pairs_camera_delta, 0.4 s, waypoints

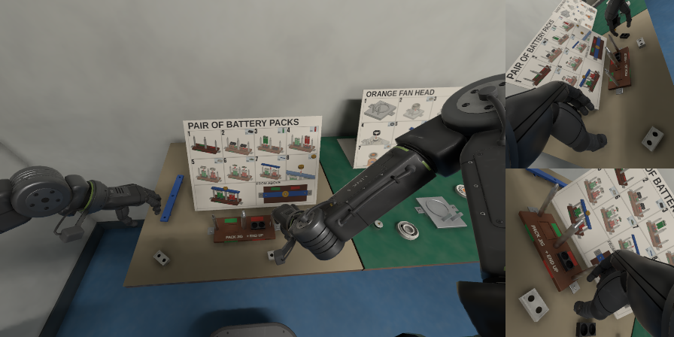R 81 167 547, 9 63 77, -44 -67 60, 22, tips 12 15 104, 13 64 106, 5 36 62, -9 34 55, -18 33 50. L -267 119 491, 0 68 73, -77 47 -43, 41, tips 13 -13 104, 18 -66 105, 3 -66 105, -10 -66 102, -23 -68 92. Base. Camera 600, 0 -68 -74

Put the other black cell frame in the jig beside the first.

R: position x=+70 y=+2 z=+28 rotation rx=+0.6 ry=-14.3 rz=-17.4 thumb thumb_x=+0 thumb_y=+0 thumb_z=+0 index index_x=+0 index_y=+0 index_z=+0 middle middle_x=+0 middle_y=+0 middle_z=+0 ring ring_x=+0 ring_y=+0 ring_z=-1 little little_x=+0 little_y=+0 little_z=+0 | L: position x=+1 y=+0 z=-1 rotation rx=+0.0 ry=-0.1 rz=+0.0 grip=+1 thumb thumb_x=+0 thumb_y=+0 thumb_z=+0 index index_x=+0 index_y=+0 index_z=+0 middle middle_x=+0 middle_y=+0 middle_z=+0 ring ring_x=+0 ring_y=+0 ring_z=+0 little little_x=-1 little_y=+0 little_z=+0 | base forward=+0 left=+0 turn_left=+0.0
